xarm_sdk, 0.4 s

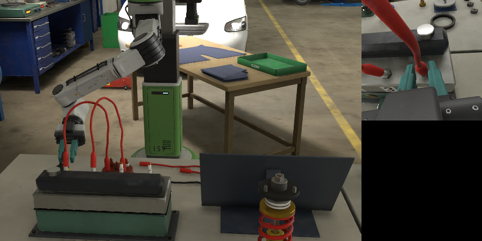R 901 -175 959, 88 10 -45, 14 -99 4, 25. Base. Camera 2138 318 1578, -93 -9 -36, -9 100 -1
arm.set_servo_cartesian([900.6, -174.9, 958.6, 175.4, -62.8, 11.9])
arm.set_gripper_position(223)
base.move(0.0, 0.0, 0.0)

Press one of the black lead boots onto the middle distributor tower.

arm.set_servo_cartesian([867.8, -178.4, 969.3, 177.8, -61.7, 8.7])
